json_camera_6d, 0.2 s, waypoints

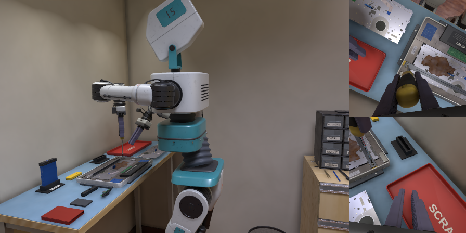R -275 165 1583, -51 83 -21, -53 -11 84, 16. L -301 102 1418, 3 99 14, 29 12 -95, 33. Base. Camera 449, -2 -99 -14
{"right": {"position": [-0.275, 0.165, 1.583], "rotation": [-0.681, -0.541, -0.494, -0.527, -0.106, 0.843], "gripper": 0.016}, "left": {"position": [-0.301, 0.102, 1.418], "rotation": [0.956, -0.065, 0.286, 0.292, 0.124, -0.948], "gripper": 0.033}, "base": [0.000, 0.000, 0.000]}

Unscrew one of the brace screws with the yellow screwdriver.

{"right": {"position": [-0.275, 0.165, 1.584], "rotation": [-0.681, -0.540, -0.494, -0.527, -0.106, 0.843], "gripper": 0.016}, "left": {"position": [-0.301, 0.102, 1.418], "rotation": [0.980, 0.003, -0.201, -0.200, 0.139, -0.970], "gripper": 0.023}, "base": [0.000, 0.000, 0.000]}
